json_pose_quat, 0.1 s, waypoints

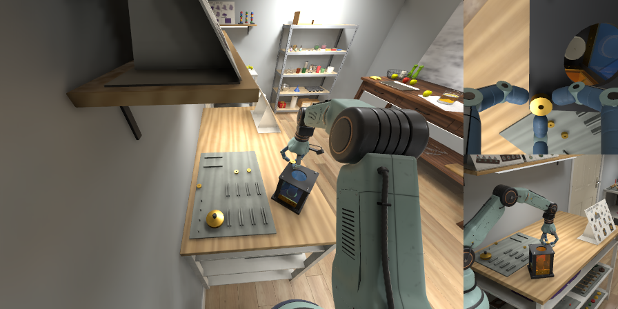R 574 -139 174, 0 0 -100, -35 94 0, 31, tips 0 -24 132, 20 12 132, -20 11 132. Base. Head -5 41. Camera 53 203 712, 75 -6 -66, -8 -100 0
{"arm": {"position": [0.574, -0.139, 0.174], "rotation": [0.001, 0.179, -0.984, 0.002], "gripper": 0.031, "thumb": [0.000, -0.024, 0.132], "index": [0.020, 0.012, 0.132], "middle": [-0.020, 0.011, 0.132]}, "base": [0.000, 0.000, 0.000], "head": [-0.079, 0.722]}

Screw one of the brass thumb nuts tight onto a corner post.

{"arm": {"rotation": [0.000, 0.408, -0.913, 0.002], "gripper": 0.026, "thumb": [0.000, -0.019, 0.132], "index": [0.016, 0.010, 0.132], "middle": [-0.016, 0.009, 0.132]}, "head": [-0.072, 0.722]}
